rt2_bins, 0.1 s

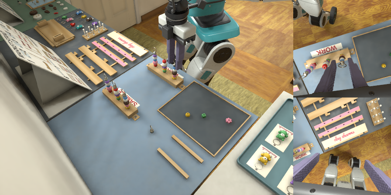R 367 69 262, 0 0 -100, 0 -100 0, 128. L 261 386 101, 0 0 -100, -39 92 0, 34. Base. Camera 423 913 565, -5 -64 -77, -98 18 -8

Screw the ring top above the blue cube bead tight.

0 128 128 128 128 128 128 0 128 128 128 128 128 172 188 128 128 128
